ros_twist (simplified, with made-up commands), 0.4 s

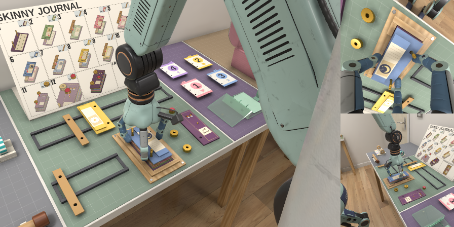R 405 -16 35, -2 -5 -100, -1 100 -5, 74, tips 0 -47 147, 37 24 146, -37 24 146. Base. Camera -40 278 582, 59 -50 -64, -59 -80 7

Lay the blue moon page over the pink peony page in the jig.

twist: {linear: {x: 0.000, y: 0.000, z: 0.000}, angular: {x: 0.00, y: 0.00, z: 0.00}}
gripper: {position: 0.088}
thumb: {thumb_x: 0.000, thumb_y: -0.024, thumb_z: 0.000}
index: {index_x: 0.023, index_y: 0.011, index_z: 0.001}
middle: {middle_x: -0.022, middle_y: 0.013, middle_z: 0.001}
cmd_vel: {linear: {x: 0.000, y: 0.000}, angular: {z: 0.000}}
